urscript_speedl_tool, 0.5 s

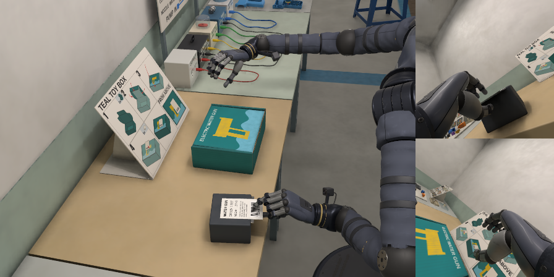R 1 765 1382, -56 67 -49, -50 -74 -44, 56, tips 15 11 124, 21 82 125, 4 82 125, -13 83 121, -28 85 109. L 94 890 873, -91 41 8, 41 91 -3, 14, tips 15 -26 125, 16 -67 126, 6 -43 74, -10 -41 66, -21 -40 59. Base. Camera 966, -4 59 80, 100 6 0

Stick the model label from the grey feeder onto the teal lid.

speedl(in_tool([0.000, 0.000, 0.000, 0.00, 0.00, 0.00]), a=5) # right
rq_move(107) # right
set_thumb([0.000, 0.000, 0.000]) # right
set_index([0.000, 0.000, 0.000]) # right
set_middle([0.000, 0.000, 0.000]) # right
set_ring([0.000, 0.000, 0.000]) # right
set_little([0.000, 0.000, 0.000]) # right
speedl(in_tool([0.000, -0.003, 0.009, 0.00, 0.00, 0.00]), a=5) # left
rq_move(240) # left
set_thumb([0.000, -0.012, 0.000]) # left
set_index([0.000, 0.013, 0.000]) # left
set_middle([0.000, 0.000, 0.000]) # left
set_ring([0.000, 0.000, 0.000]) # left
set_little([0.000, 0.000, 0.000]) # left
set_base([0.000, 0.000, 0.000])
